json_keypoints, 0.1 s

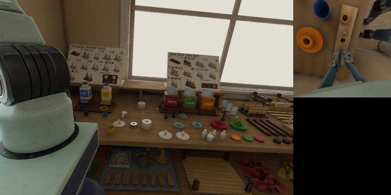R 348 255 894, 0 -1 -100, -89 -46 0, 10. Base. Camera -255 -218 1289, 94 -4 -35, -2 -100 8
{"arm": {"points": [347.5, 255.7, 1014.5, 360.9, 261.5, 894.4, 334.1, 247.6, 894.6]}, "base": [0.0, 0.0, 0.000]}

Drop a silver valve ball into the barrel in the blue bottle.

{"arm": {"points": [352.9, 254.0, 1044.1, 361.2, 257.9, 924.0, 343.9, 248.0, 924.2]}, "base": [-0.1, -0.2, 0.000]}
